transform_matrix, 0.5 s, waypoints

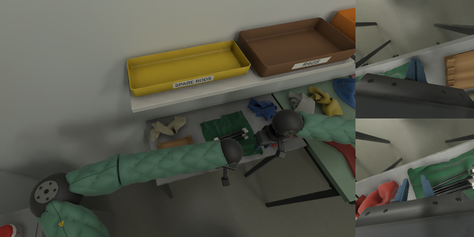R 617 -190 51, 0 0 -100, 8 100 0, 32. L 590 12 17, 8 -5 -100, 49 87 0, 2. Base. Camera 417 211 748, 52 -9 -85, -21 -98 -3
right matrix: -0.997 0.079 0.004 0.617 0.079 0.997 0.004 -0.190 -0.003 0.004 -1.000 0.051; gripper: 0.032
left matrix: -0.869 0.489 0.082 0.590 0.487 0.872 -0.046 0.012 -0.094 0.000 -0.996 0.017; gripper: 0.002
base: 0.000 0.000 0.000

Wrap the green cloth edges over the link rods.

right matrix: -0.998 0.065 0.006 0.610 0.065 0.998 0.007 -0.193 -0.006 0.007 -1.000 0.044
left matrix: -0.868 0.490 0.082 0.590 0.488 0.872 -0.046 0.012 -0.094 0.000 -0.996 0.017; gripper: 0.000
